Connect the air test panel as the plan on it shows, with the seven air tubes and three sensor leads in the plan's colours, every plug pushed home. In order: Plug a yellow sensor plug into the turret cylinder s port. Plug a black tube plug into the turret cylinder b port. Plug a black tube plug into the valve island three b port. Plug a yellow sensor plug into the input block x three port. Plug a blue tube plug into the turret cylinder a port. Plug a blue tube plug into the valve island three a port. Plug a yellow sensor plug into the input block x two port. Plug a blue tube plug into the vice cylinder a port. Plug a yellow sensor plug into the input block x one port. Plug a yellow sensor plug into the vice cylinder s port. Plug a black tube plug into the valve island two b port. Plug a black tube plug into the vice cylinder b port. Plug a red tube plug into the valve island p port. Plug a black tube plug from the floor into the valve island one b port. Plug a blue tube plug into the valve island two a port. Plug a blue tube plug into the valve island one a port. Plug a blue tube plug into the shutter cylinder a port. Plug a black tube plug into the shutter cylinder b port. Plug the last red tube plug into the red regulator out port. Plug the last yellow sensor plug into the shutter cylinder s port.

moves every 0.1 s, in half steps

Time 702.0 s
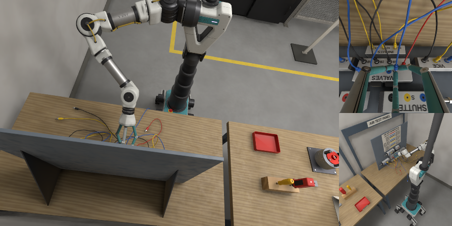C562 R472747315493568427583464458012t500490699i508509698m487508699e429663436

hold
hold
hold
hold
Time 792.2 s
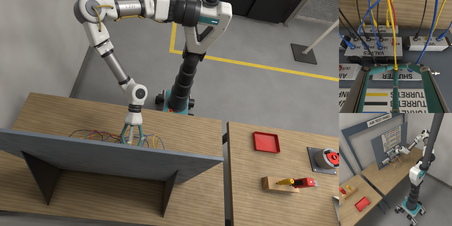C562 R480727306492559420584460463013t500489700i511506698m486508700e440629419

R504508505459506503500e503538480
R503508503459504503500e529510454
R505506503464504504500e547490439
R504504501470502502500e561482431
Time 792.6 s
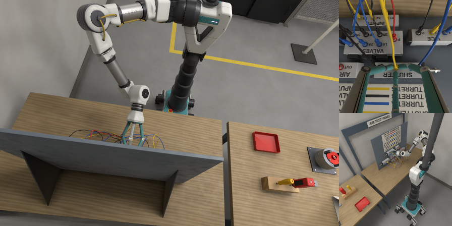C562 R480727306489540409584454470013t500489699i511507698m487508700e443632413

R504502501478502502500e556482440
R504500499485502500500e547486453
R502498499492502500500
hold
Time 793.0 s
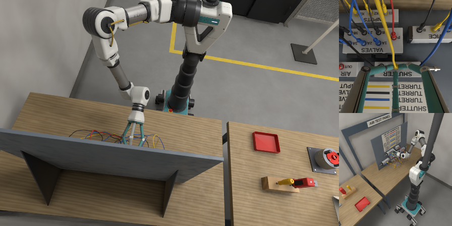C562 R481727306488530405584452474013t500489700i511506698m487508700e452629404

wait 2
Rt500505499i495494498
R502498501t500499500i500500501
R503504512i501500500m499501500e507500494
R503510524t500499500i501500500m498501500e510500491
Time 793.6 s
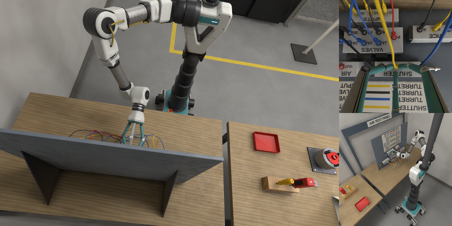C562 R480727307487530405584452474015t500487700i512508699m486508700e452629404

R504510528t500499500i502500499e507500494
R503506524m499500500e503502497
Rt500498500m501500500
Rt500497500i500500501m501499500
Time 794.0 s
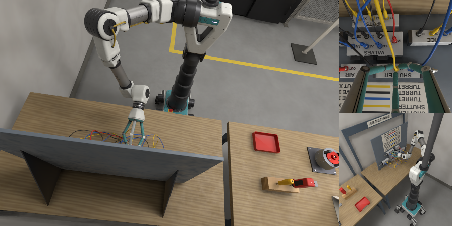C562 R481729310487530405584452474018t500486700i513508698m485509700e454629402

hold
hold
Rt500515497i484490494m517490493
Ri483490494
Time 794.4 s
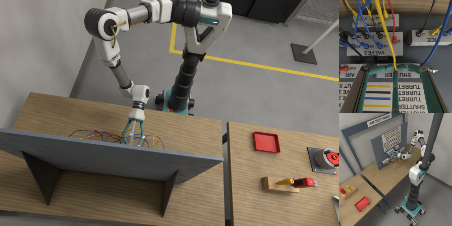C562 R481729310487529405584452474005t500493698i508504697m490505698e454628402

Rt500515497i486492495m517490493
Rt500516495i482492492m518491492
hold
Ri482490491
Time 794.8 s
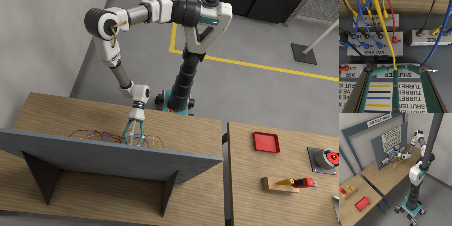C562 R480729311487529405584452474003t500495699i507505698m491506697e454628402

hold
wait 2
R504494499e491504507
R505490496e485504513
R504490491e490504509
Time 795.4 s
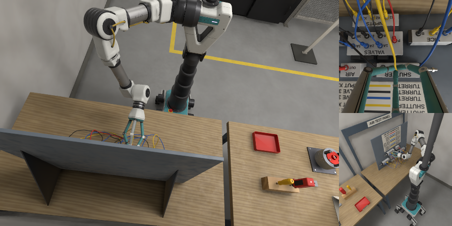C562 R481729311487529405584452474003t500495699i507504698m491506697e453629403

R502494485e500502500
R500494479
R499496473
R498496471e510500491
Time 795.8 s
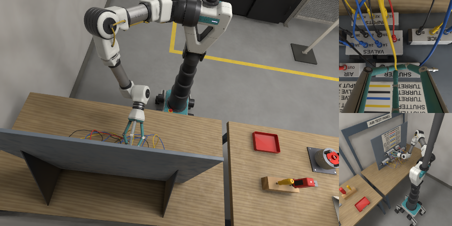C562 R481729309487530405584452474003t500495699i508504697m492505697e453629403

R499496473e512498490
R501496475
R501496475
hold
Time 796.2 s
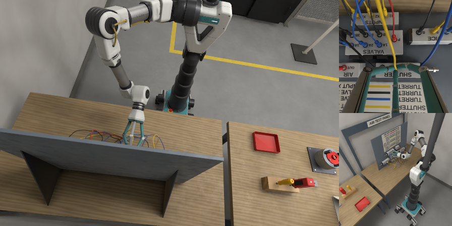C562 R481729309487530405584452474003t500494699i508503697m492505696e455628402

hold
R500496485
R503496495
R502496501e483508513
R504496507
